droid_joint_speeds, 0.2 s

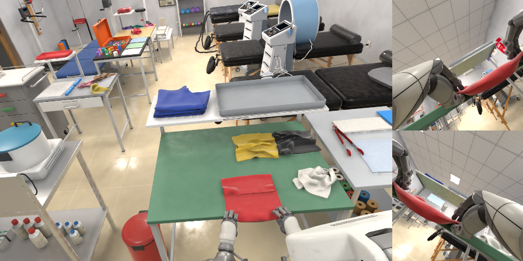R joints 18 31 -60 80 -96 -52 135, 617 -91 5, 89 18 -42, 42 8 91, 9, tips 16 35 134, 25 61 136, 6 60 136, -11 60 132. L joints 11 28 -42 80 -118 -36 149, 626 104 6, 87 -26 -42, -41 12 -91, 10, tips 16 -34 135, 25 -59 136, 7 -60 136, -11 -59 131. Torso joints 703. Base. Camera -103 220 1028, 82 1 -57, -6 -99 -10

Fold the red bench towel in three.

[-0.02, 0.02, 0.01, 0.05, 0.01, 0.01, -0.03, 1.00, 0.002, 0.012, 0.005, 0.000, -0.020, 0.001, 0.000, -0.011, 0.004, 0.000, -0.014, -0.003, -0.02, 0.01, 0.01, 0.04, 0.01, 0.01, -0.02, 1.00, 0.002, -0.023, 0.003, 0.001, 0.020, -0.003, 0.000, 0.013, -0.003, 0.000, 0.016, 0.000, 0.000, 0.000, 0.000, 0.00]
